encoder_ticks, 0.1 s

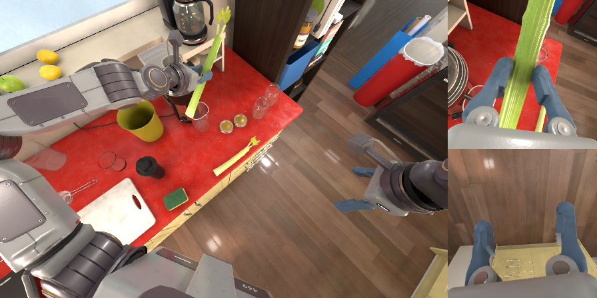R joints 168 29 42 107 70 -57 80, 337 -218 432, 8 4 -100, 95 -31 7, 72. L joints 144 41 36 102 18 5 133, 555 203 405, 83 -30 -47, -34 -94 0, 22. Torso joints 662. Base. Camera 213 18 759, 34 12 -93, 33 -94 0
3955,2379,2520,3265,2840,1403,2957,72,3689,2515,2454,3213,2257,2107,3563,22,662,0,0,2048

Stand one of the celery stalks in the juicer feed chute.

3955,2379,2520,3265,2840,1403,2957,72,3705,2578,2446,3163,2189,2116,3496,13,662,0,0,2048
